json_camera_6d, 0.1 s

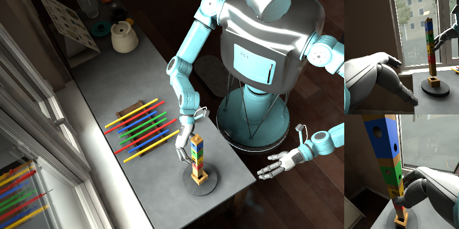R 90 165 1223, 52 80 29, -77 59 -24, 24, tips 15 25 124, 24 63 125, 7 64 125. L 360 196 1233, -68 32 66, 53 -41 74, 96, tips 15 12 123, 21 -106 124, 4 -106 125. Base. Camera 2094, -11 -49 -86
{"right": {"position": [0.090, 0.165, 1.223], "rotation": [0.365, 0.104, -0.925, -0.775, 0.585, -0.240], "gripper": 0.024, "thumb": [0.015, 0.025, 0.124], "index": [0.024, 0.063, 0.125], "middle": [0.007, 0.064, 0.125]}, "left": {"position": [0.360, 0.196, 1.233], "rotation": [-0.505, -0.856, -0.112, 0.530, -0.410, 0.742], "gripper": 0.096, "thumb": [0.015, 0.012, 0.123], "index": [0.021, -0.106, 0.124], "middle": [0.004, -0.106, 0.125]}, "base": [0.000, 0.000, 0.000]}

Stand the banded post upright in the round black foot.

{"right": {"position": [0.090, 0.169, 1.232], "rotation": [0.365, 0.100, -0.926, -0.773, 0.586, -0.242], "gripper": 0.009, "thumb": [0.019, 0.050, 0.116], "index": [0.022, 0.050, 0.120], "middle": [0.006, 0.054, 0.120]}, "left": {"position": [0.361, 0.196, 1.233], "rotation": [-0.505, -0.856, -0.113, 0.530, -0.410, 0.742], "gripper": 0.096, "thumb": [0.015, 0.012, 0.123], "index": [0.021, -0.106, 0.124], "middle": [0.004, -0.106, 0.125]}, "base": [0.000, 0.000, 0.000]}
